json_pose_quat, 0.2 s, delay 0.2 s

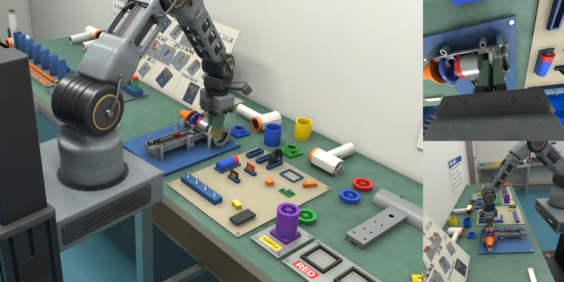R 531 65 68, 0 -1 -100, -11 -99 1, 5. Base. Camera -519 -899 787, 64 60 -48, 70 -72 4
{"arm": {"position": [0.531, 0.065, 0.068], "rotation": [0.005, 0.998, -0.057, 0.000], "gripper": 0.005}, "base": [0.000, 0.000, 0.000]}

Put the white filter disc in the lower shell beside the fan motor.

{"arm": {"position": [0.531, 0.065, 0.065], "rotation": [0.005, 0.998, -0.057, 0.001], "gripper": 0.013}}
